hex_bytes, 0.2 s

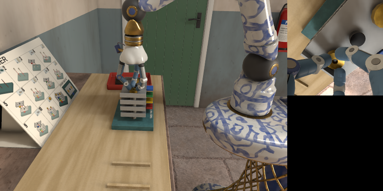R -29 325 716, -1 100 0, 98 1 19, 17, tips 0 -14 144, 18 -2 145, -10 14 145. Base. Camera 487, 1 45 89, 100 -2 0

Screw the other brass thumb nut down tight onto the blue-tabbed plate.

8118037E2800800800FAF8007A282E87980783A7A186D848800800800
